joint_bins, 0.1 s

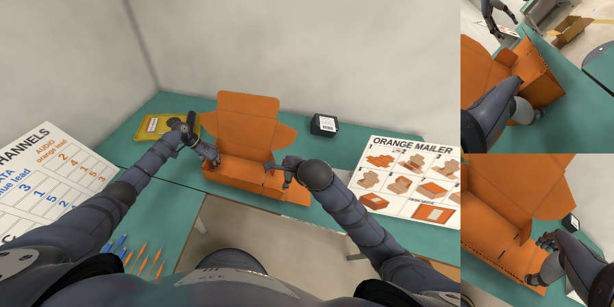R joints 19 34 -35 136 12 -104 54, 426 -174 128, 1 0 -100, 99 -15 1, 70, tips 15 5 124, 21 89 125, 4 89 125, -13 90 122, -28 92 108. L joints 39 24 -36 71 79 -86 -82, 526 129 17, 1 -8 -100, 24 97 -7, 9, tips 15 -32 124, 21 -55 124, 4 -57 125, -13 -54 122, -28 -55 109. Torso joints 726. Base. Head 5 52. Camera 121 5 631, 62 5 -78, 8 -100 0

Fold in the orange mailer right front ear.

127 124 126 129 118 118 137 199 128 127 128 128 129 128 128 129 128 128 129 128 128 129 127 128 128 128 128 128 128 128 27 128 128 128 128 128 128 128 128 128 128 128 128 128 128 128 128 128 128 128 128 128
